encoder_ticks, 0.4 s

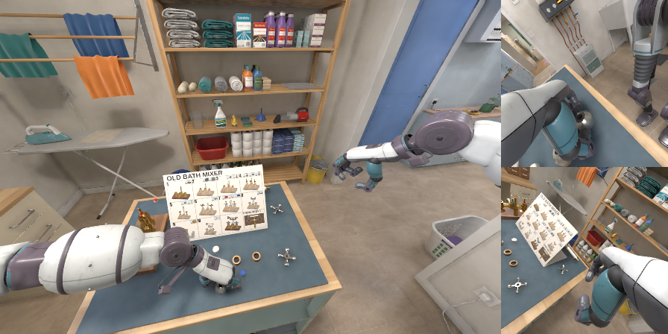R joints 92 97 -80 128 90 -55 5, 476 -422 333, 0 2 -100, 90 44 1, 18, tips 24 31 133, 26 85 135, 9 55 92. L joints 77 50 -107 123 81 -38 -35, 369 43 14, 0 0 -100, 22 98 0, 19, tips 24 -30 133, 26 -85 135, 9 -54 86. Torso joints 562. Base. Camera 123 -16 708, 79 -15 -59, -18 -98 0
3095,3156,1138,3505,3077,1423,2110,18,24,31,133,26,85,135,9,55,92,2929,2613,832,3449,2966,1612,1652,19,24,-30,133,26,-85,135,9,-54,86,562,0,0,2048

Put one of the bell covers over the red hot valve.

3094,3156,1138,3505,3076,1423,2110,18,24,31,133,26,85,135,9,55,93,2990,2637,850,3495,3014,1578,1671,15,24,-32,133,25,-82,134,9,-54,81,562,0,0,2048
